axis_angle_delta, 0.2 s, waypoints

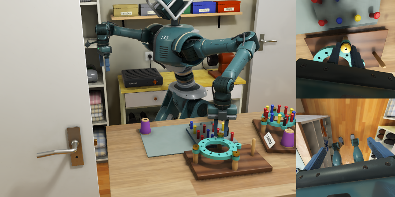R 437 -73 240, 0 0 -100, 0 -100 0, 110. L 167 659 96, -1 0 -100, -83 55 1, 27. Base. Camera 858 1546 673, -36 -86 -36, -92 40 -3

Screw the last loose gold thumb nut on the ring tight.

right position: 0.0 0.0 0.0
left position: 0.0 0.0 0.0; rotation: -0.77 -0.16 0.61 0.3; gripper: 3.9
base: 0.0 0.0 0.0
